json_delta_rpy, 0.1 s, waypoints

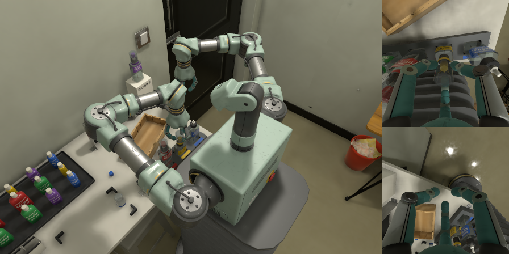R 503 -301 1031, 0 0 -100, -100 9 0, 28, tips 0 -22 147, 19 11 146, -19 11 147. L 334 -69 1035, -6 1 -100, 38 -93 -3, 30, tips 0 21 146, 21 -13 146, -21 -13 146. Base. Camera -177 450 1958, 42 -49 -77, -77 -64 -2

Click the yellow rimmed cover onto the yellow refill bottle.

{"right": {"position": {"x": 0.4, "y": -0.5, "z": 0.5}, "index": {"index_x": -0.1, "index_y": -0.1, "index_z": 0.0}, "middle": {"middle_x": -0.2, "middle_y": -0.3, "middle_z": -1.2}}, "left": {"position": {"x": -0.1, "y": -0.1, "z": -9.0}, "rotation": {"roll": 0.6, "pitch": -0.4, "yaw": 0.0}, "grip": 0.10, "thumb": {"thumb_x": 0.0, "thumb_y": -6.2, "thumb_z": -2.7}, "index": {"index_x": -12.8, "index_y": 4.4, "index_z": -5.0}, "middle": {"middle_x": 13.4, "middle_y": 5.2, "middle_z": -6.0}}, "base": {"forward": -0.1, "left": -0.3, "turn_left": 0.0}}
